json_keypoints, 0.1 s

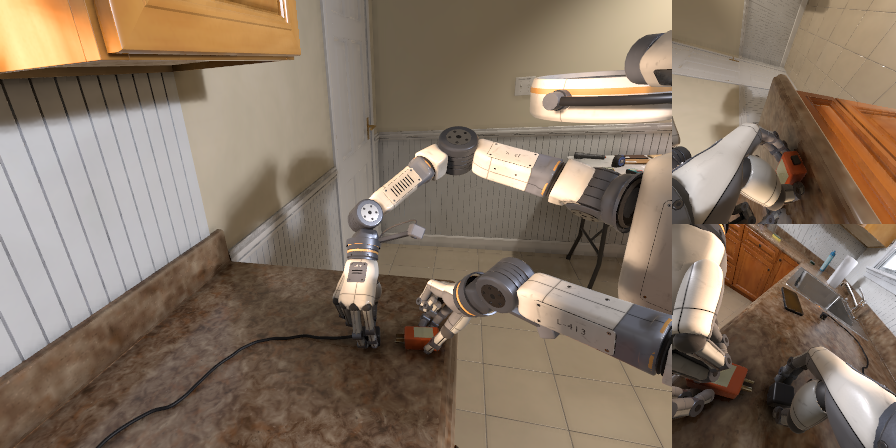R 487 -300 21, -5 10 -99, 74 67 3, 30, tips 8 22 124, 25 65 126, 8 69 126, -10 43 56, -22 42 51. L 401 -245 21, 46 -35 -82, 62 78 2, 39, tips 21 -17 125, 23 -71 126, 7 -71 125, -10 -43 56, -22 -42 51. Camera 773 196 478, -39 -84 -37, -89 45 -8
{"right": {"points": [492.5, -312.1, 140.5, 468.6, -317.2, 20.4, 505.6, -283.5, 22.0], "thumb": [7.7, 21.9, 124.3], "index": [24.9, 65.2, 125.9], "middle": [7.7, 68.7, 126.2], "ring": [-10.1, 43.0, 55.9], "little": [-22.0, 41.7, 50.5]}, "left": {"points": [345.6, -203.5, 118.8, 419.2, -222.1, 21.3, 382.6, -267.8, 20.0], "thumb": [20.9, -17.3, 124.9], "index": [23.5, -71.3, 125.9], "middle": [6.9, -70.6, 125.1], "ring": [-10.1, -43.1, 55.6], "little": [-22.0, -41.9, 51.2]}}

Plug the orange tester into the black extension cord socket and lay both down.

{"right": {"points": [496.3, -312.3, 140.6, 464.3, -330.5, 20.5, 514.9, -275.7, 21.9], "thumb": [13.7, 11.9, 124.3], "index": [23.8, 80.2, 124.9], "middle": [6.7, 80.7, 125.2], "ring": [-10.1, 42.0, 58.9], "little": [-22.0, 40.7, 53.5]}, "left": {"points": [344.0, -201.2, 116.9, 425.5, -211.8, 20.3, 374.9, -276.1, 19.4], "thumb": [16.9, -8.3, 123.9], "index": [23.5, -84.3, 124.9], "middle": [5.9, -83.6, 125.1], "ring": [-10.1, -41.1, 59.6], "little": [-22.0, -41.0, 54.2]}}
